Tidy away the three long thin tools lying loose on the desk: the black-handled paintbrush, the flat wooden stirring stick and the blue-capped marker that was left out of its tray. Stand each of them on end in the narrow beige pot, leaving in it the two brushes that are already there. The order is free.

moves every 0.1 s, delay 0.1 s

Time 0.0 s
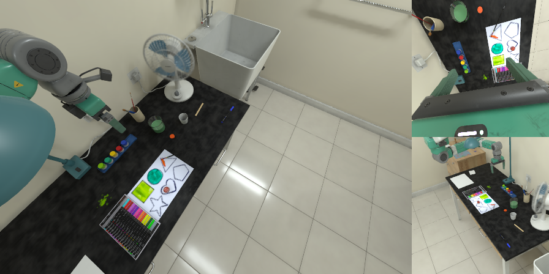C565 R419602308500600500584500446110e391553227

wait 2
R503500502501499499500
R507500506503497498500e501509503
R512500510504495497500
R517499513506492496500
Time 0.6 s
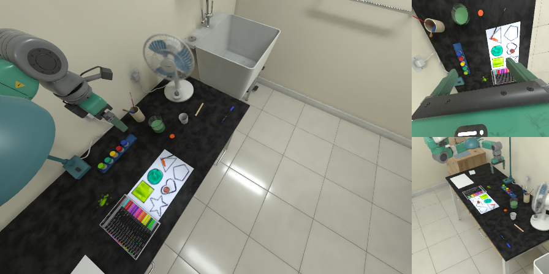C565 R421601310502600503586500449110e392555227

R521498515507489494500e505530508
R523498517509487491500e507541509
R524498519509484489500e510546509
R523496520510480487500e512544508
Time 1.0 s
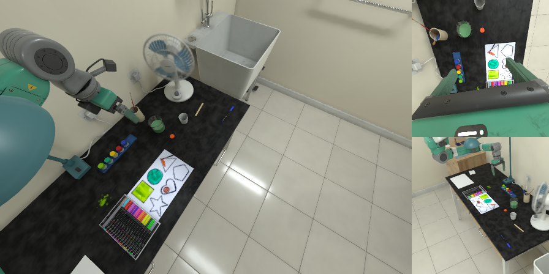C565 R430601317512598515593495465110e394569231

R523496521510477485500e516549507
R520496520509473482500e520552506
R515497518507470479500e524555504
R508501514505467477500e528556501
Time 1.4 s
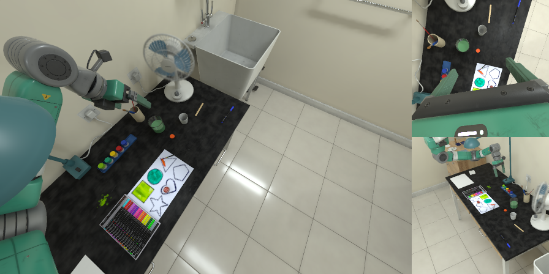C565 R438599325525591534596474498110e402589233

R502506511503464475500e533558497
R494512507500461473500e537557494
R488520502497459472500e541555490
R482530496494458471500e544553486
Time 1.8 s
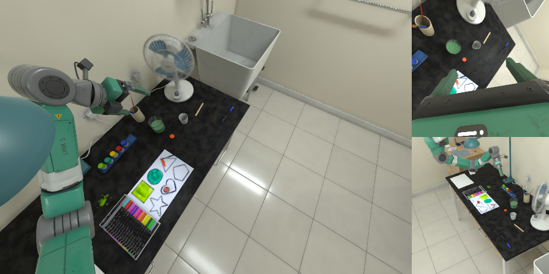C565 R436603328534579551569442544110e416611231

R478539489491457470500e546550481
R475549482488456470500e547546478
R475556474485457472500e547540475
R477562467483458474500e547534472
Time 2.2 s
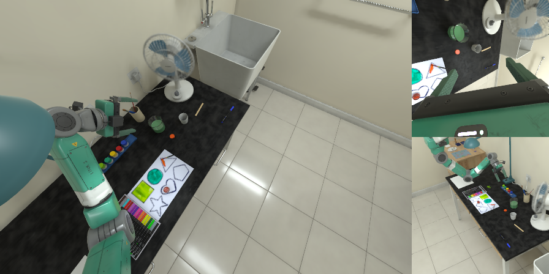C565 R427621321532574559504436577110e435630222

R479566460482459476500e545529469
R482567454481461478500e543525468
R485564450481464481500e539520469
R488560447482467484500e536516470
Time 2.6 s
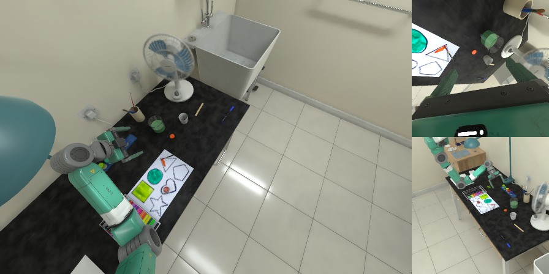C565 R419648303525579556443466575110e452641210

R492554448483471487500e532511471
R494547450484474489500
R496539455486478491500
R497531461488483494500
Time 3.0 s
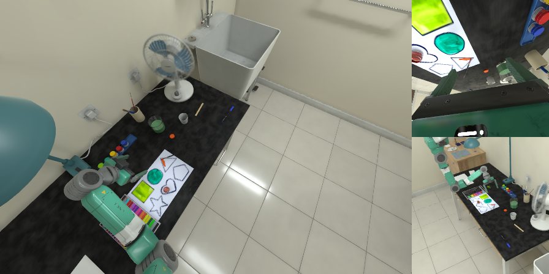C565 R417668283520587546415492552110e464645199

R499522471491488496500
R500513482494492498500
R500506491497496499500
hold
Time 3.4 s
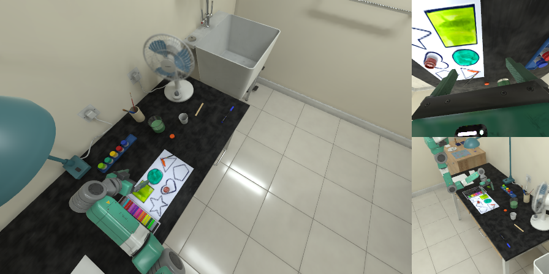C565 R417675274518590540409500541110e468645195

hold
hold
hold
R500498500
R500492500e499492500
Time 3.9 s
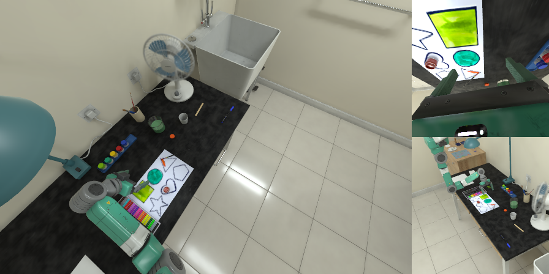C565 R416674274518590540409500541110e468645195

R500484500e499483500
R500477501e499477500
R500472500e499477501
R500473500e499477501
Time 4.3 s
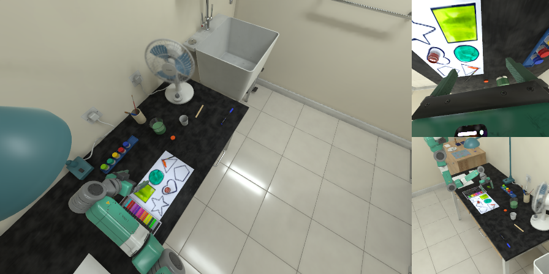C565 R417673274518590540409500541110e467645195

R499475500e499477501
R500477501e500477501
R500478500e500478500
R500479500e500478500
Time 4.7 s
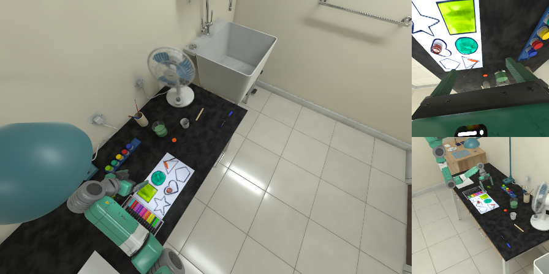C565 R416673274518590540409500541110e467645195

R501479500e500478500
R500481500e501478499
R500486500e501480499
Re501488499
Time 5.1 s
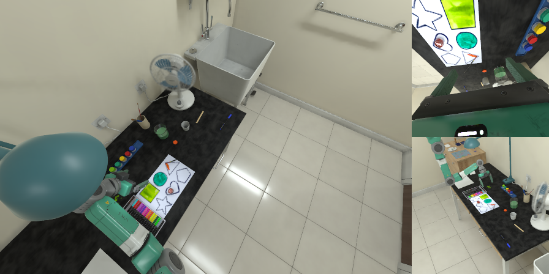C565 R416674274518590540409500541110e468645195

hold
hold
hold
hold
hold
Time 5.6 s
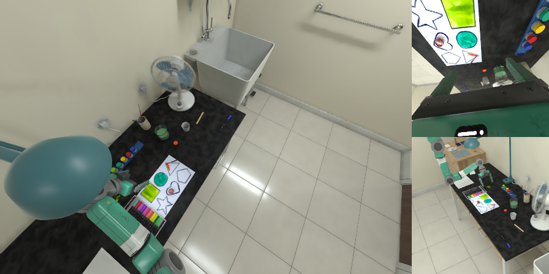C565 R416675274518590540409500541110e468645195

B505500500
B513500500
B523500500
B531500500
B539500500
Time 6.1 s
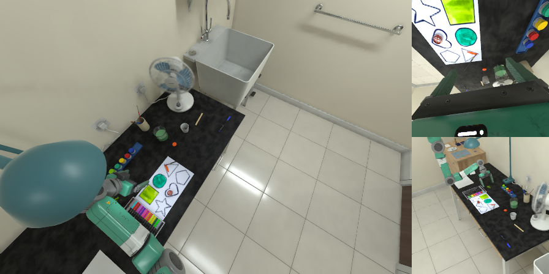C565 R416675274518590540409500541110e469645196

B547500500
B554501500
B561501500
B565500500
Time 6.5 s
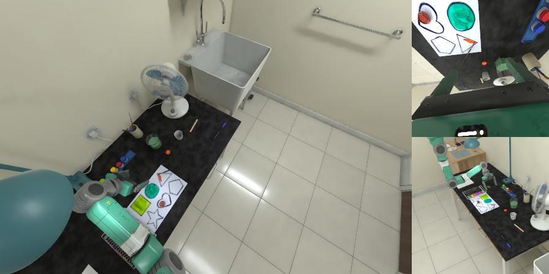C565 R416675274518590540409500541110e470645197

B568500501
B572500501
B574500500
B575500500
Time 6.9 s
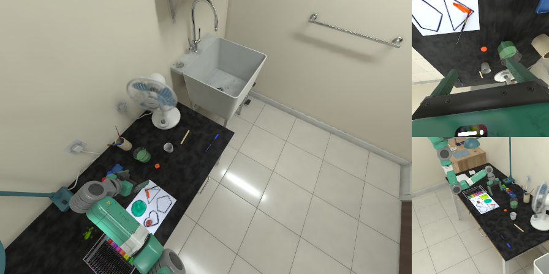C565 R416675274518590540409500541110e470645198

B574501500
B573501500
B571500500
B567500500
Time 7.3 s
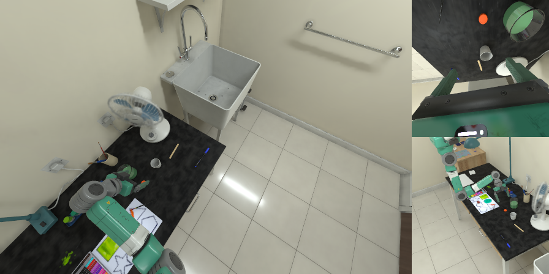C565 R416675274518590540409500541110e470645197

B561500500
B555500500
B548500500
B541500500
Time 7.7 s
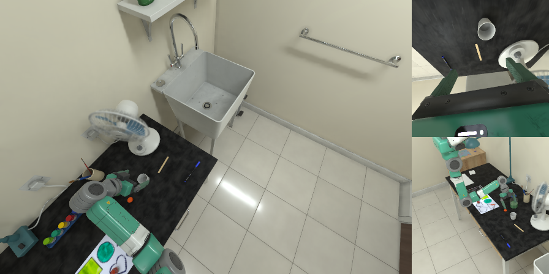C565 R417675274518590540409500541110e469645196

B533500500
B526500501
B517500501
hold
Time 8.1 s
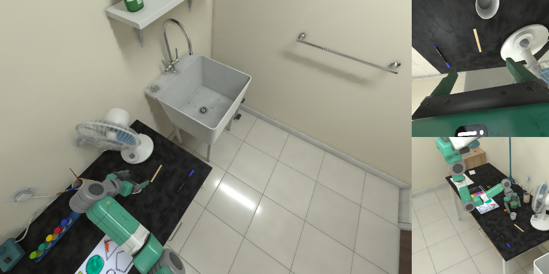C565 R416675274518590540409500541110e468645195

hold
hold
hold
hold
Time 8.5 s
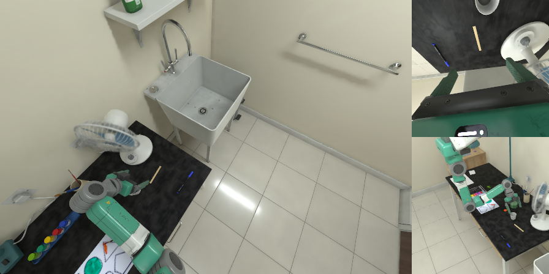C565 R416675274518590540409500541110e468645195

hold
R500508500500500500460
R501518501500500500460
R502531501500500500460
R502539502500501500460
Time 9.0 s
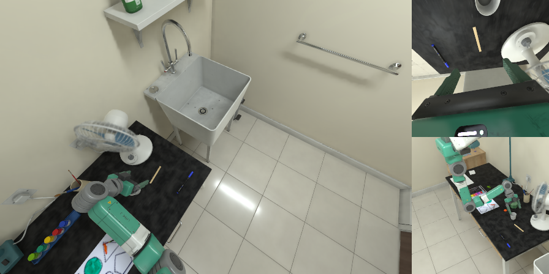C565 R417679274518590540409500541076e469645194

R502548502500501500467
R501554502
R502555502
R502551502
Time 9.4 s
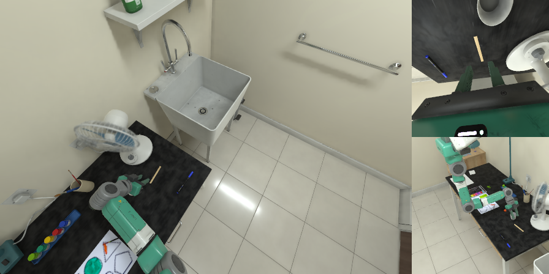C565 R417699275519590540409500542036e469645193

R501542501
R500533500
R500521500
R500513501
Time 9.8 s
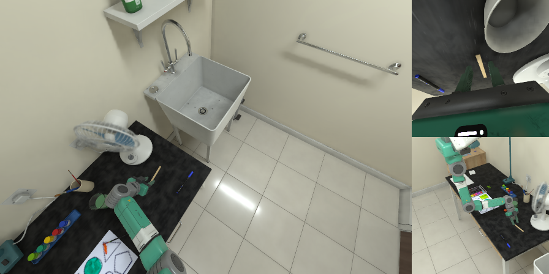C565 R418715276519590540409500542036e468645194

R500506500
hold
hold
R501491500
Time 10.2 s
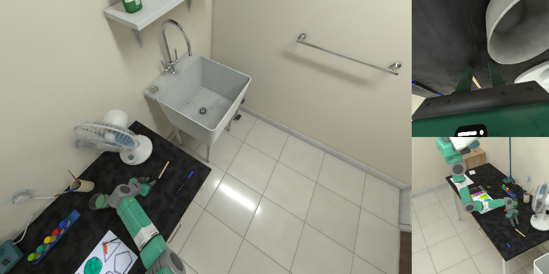C565 R418717276519590540409500542036e468645194

R504482502
R517481510
R530488518
R531503518
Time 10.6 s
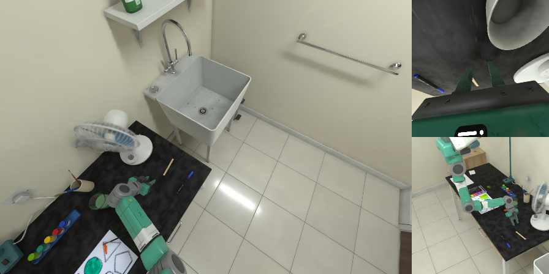C565 R422712278518590540409500542036e471645192

R523515514
R510519507
R504514503
R500508499
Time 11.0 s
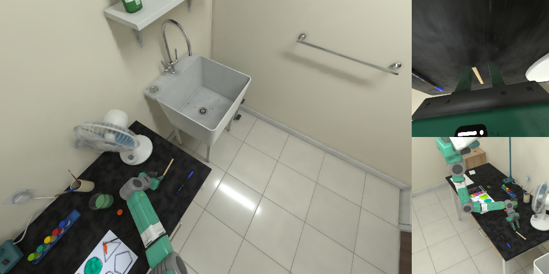C565 R430717283518590540409500542036e471645193

R500503499
hold
hold
R500494499
R502486501
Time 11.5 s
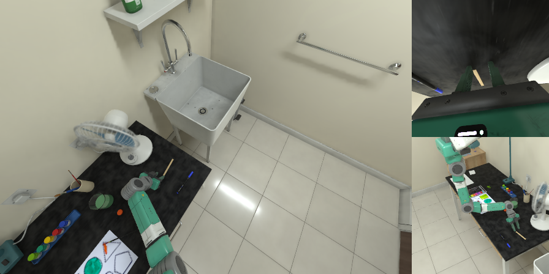C565 R430717283519590540409500542036e471645193

R510482507
R518487513
R518501511
R512514507
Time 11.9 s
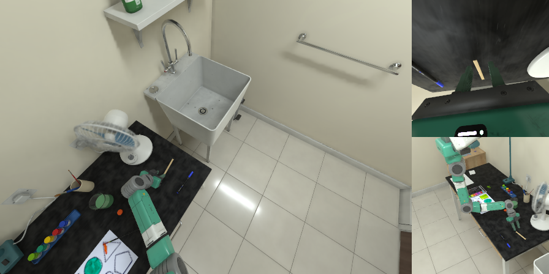C565 R435712286518590540409500542036e472645192

R504518503500499500500
R501513501
R500506500
hold
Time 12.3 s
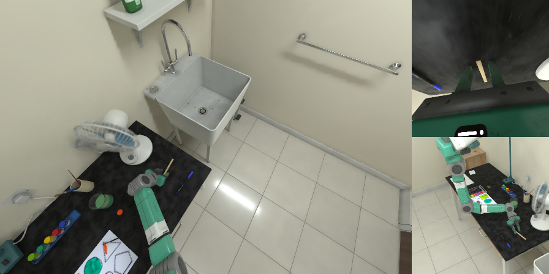C565 R436717287518590540409500541036e471645193

hold
R500502499500500500464
hold
hold
hold
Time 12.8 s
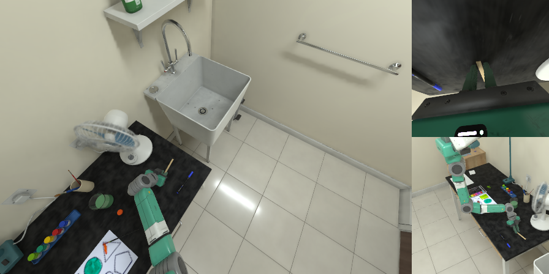C565 R436717287518590540409500541009e472645193

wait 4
R500492500
R497481498499501501500
R487470492495505502500
R474466485491509504500
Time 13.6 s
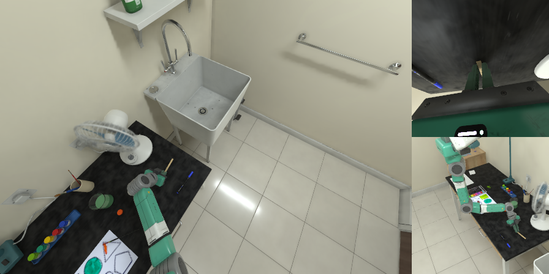C565 R436712286518590539409499542009e472645192

R459468477487514507500
R450473470484517510500
R444475467482519512500
R443475469483519514500
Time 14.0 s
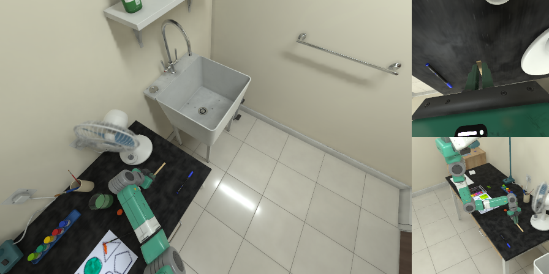C565 R419700277513597519419499559009e465645199

R442474473483520515500
R441472477484520516500
R439469483485520517500e477493516
R440467488487520519500
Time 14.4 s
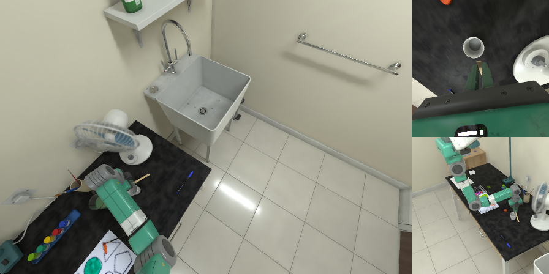C565 R396690267495600497439500579009e457642207

R439465493488519519500
R441464500490519519500
R441462504492519520500
R442463506493519520500
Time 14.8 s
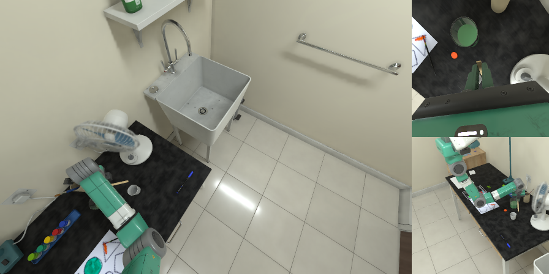C565 R372676265468594487462500592009e449639212

R448466507494517519500
R454470507496514517500
R466478505498511512500
R476485503499508509500
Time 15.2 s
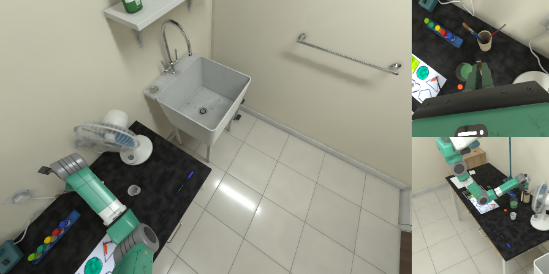C565 R353663267444582490483500598009e444637214

R488492502
R496497501
hold
hold
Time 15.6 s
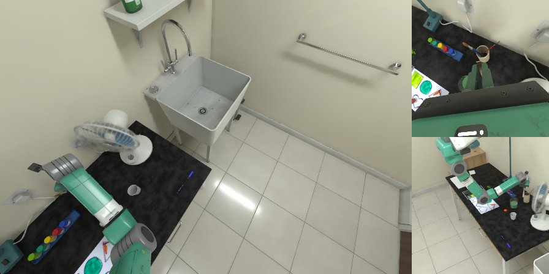C565 R348660268439579493488500599009e444637214

hold
R496500500499501504500
R491500499499501509500
R485501498498500515500
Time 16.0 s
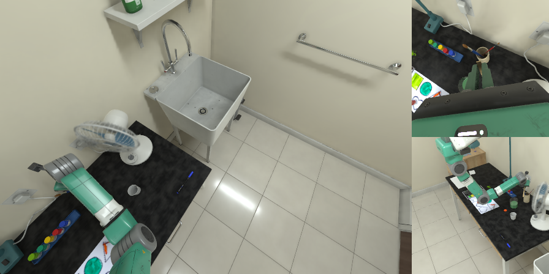C565 R346660268435575492489500599009e444637213

R481501497498500519500
R476502497497500523500
R474504497497500525500
R477515498498500522500
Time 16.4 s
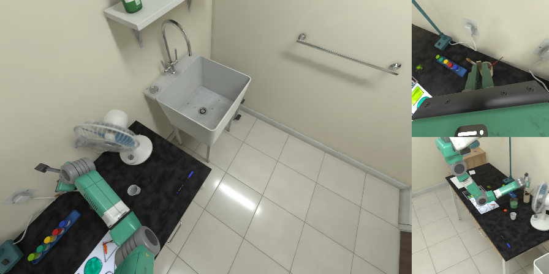C565 R337661267416553489488500599009e447639211

R483528499498500517500e498501496
R490537499499501509500e495499498
R494540499
R498540499
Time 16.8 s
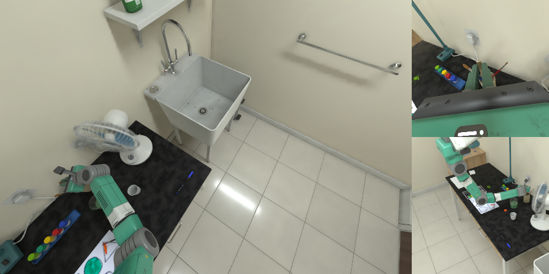C565 R332674266409539489488500599009e446638211

R499538499500500500500
R499535499
R499531500
R499524500
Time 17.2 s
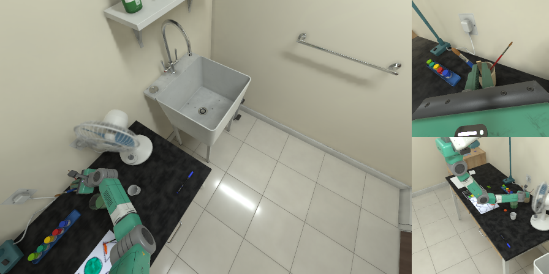C565 R332688266409539489488500599009e442637214

R499516500
R500508500
R500503500
hold
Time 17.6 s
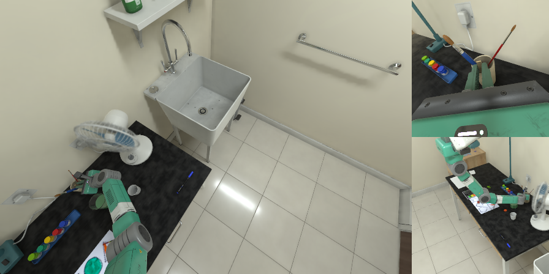C565 R331693266409539489488500599009e441636215

hold
R500500500500500500514
hold
hold
hold
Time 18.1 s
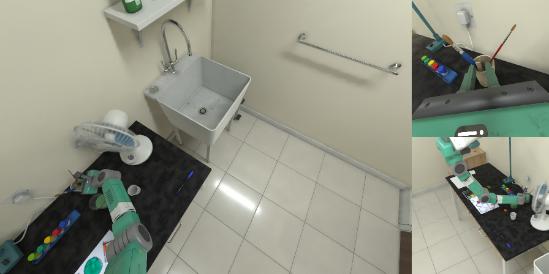C565 R331693266409539489488500599023e441636215

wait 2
R509496501
R521491501500499499500
R537488499501498496500
R547487495501497491500
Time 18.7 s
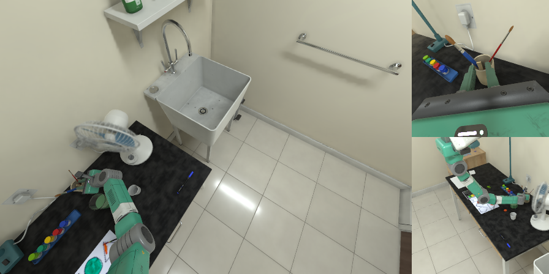C565 R337690266409540489488500599023e447639212

R556488488502494485500
R562490483504491479513
R564492480505489475500
R565494480506489474500
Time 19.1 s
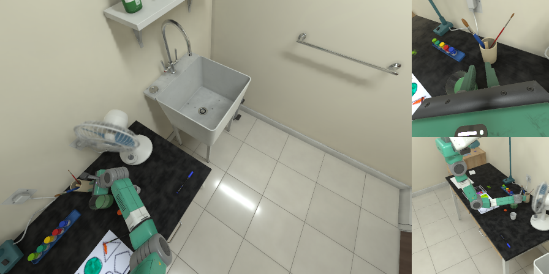C565 R360686261422560484479499598035e461644203

R565496482507489474500
R566499485508488474500
R565502490509487474500
R565505494510486475500
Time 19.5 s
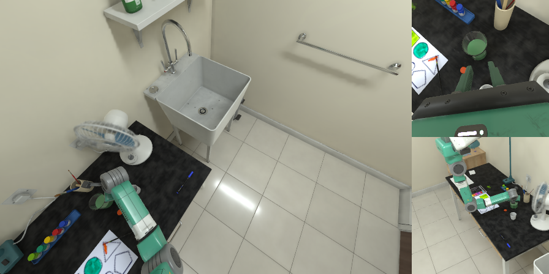C565 R386684255451585482464499593036e468645197

R564509498511486475500
R564512501512486476500
R562514505513486477500
R562517508514485477500e522500486
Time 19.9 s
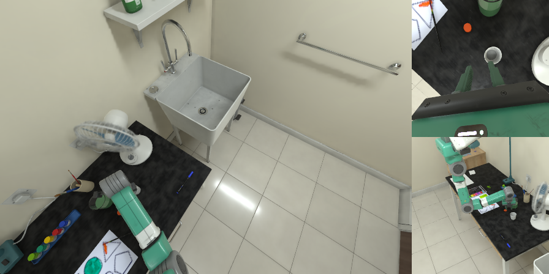C565 R412687254483598491447499585036e474645191

R561518509516485478500
R561518510517484479500
R562518509518485480500
R560518510518485481500
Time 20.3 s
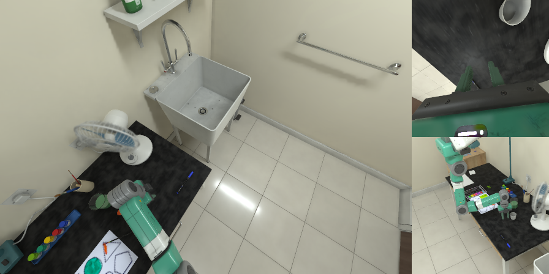C565 R436694258512599512431499572036e486644183

R555516509518486483500
R547514508516488486500
R535511506513491490500
R525508504509494494500
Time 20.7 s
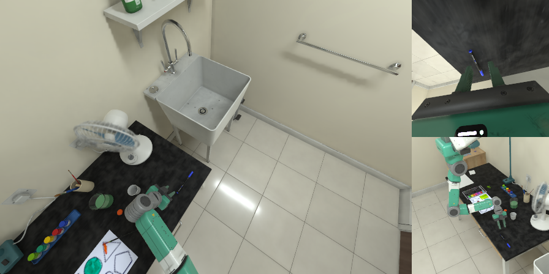C565 R457700261528588537419500559036e500640175

R512504502505496497500
hold
hold
hold
